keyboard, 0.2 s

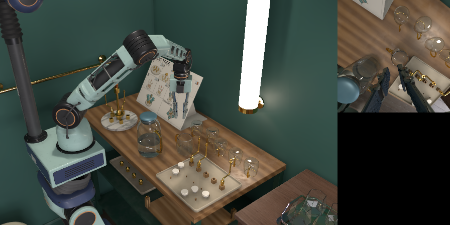R 37 878 1491, -2 100 -1, 100 2 -9, 24. Base. Camera 1894, -1 51 86, 100 2 0

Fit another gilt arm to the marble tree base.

> d36 r1 s44 e6
